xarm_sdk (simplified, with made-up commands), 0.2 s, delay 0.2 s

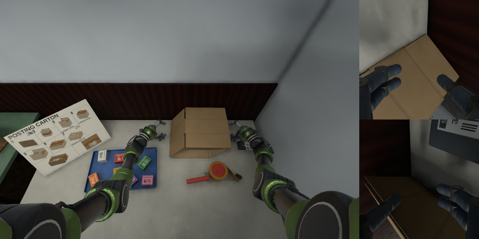R 656 -319 117, 61 45 -65, -68 -12 -73, 55, tips 0 -37 145, 12 35 147, -12 36 146. L 660 101 116, 56 -56 -60, 67 -12 74, 55, tips 0 37 145, 12 -35 146, -12 -35 147. Base. Head 0 55. Camera 107 -1 1019, 57 0 -82, 0 -100 0
right.set_servo_cartesian([655.8, -319.2, 116.8, -131.8, 13.3, -65.4])
right.set_gripper_position(371)
right.move_thumb(0.0, -36.7, 145.5)
right.move_index(11.5, 35.3, 146.7)
right.move_middle(-11.5, 35.6, 146.5)
left.set_servo_cartesian([660.3, 101.4, 115.9, 129.4, 17.9, 59.3])
left.set_gripper_position(369)
left.move_thumb(0.0, 36.5, 145.4)
left.move_index(11.5, -35.1, 146.4)
left.move_middle(-11.5, -35.4, 146.6)
base.move(0.0, 0.0, 0.0)
head.move(0.1, 55.0)

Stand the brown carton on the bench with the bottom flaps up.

right.set_servo_cartesian([656.1, -281.7, 117.0, -131.8, 13.3, -65.4])
right.set_gripper_position(372)
right.move_thumb(0.0, -37.1, 145.2)
right.move_index(11.5, 35.1, 146.9)
right.move_middle(-11.5, 35.7, 146.4)
left.set_servo_cartesian([660.7, 96.7, 116.2, 129.4, 17.9, 59.3])
left.move_thumb(0.0, 36.6, 145.3)
left.move_index(11.5, -35.4, 146.2)
left.move_middle(-11.5, -35.2, 146.1)
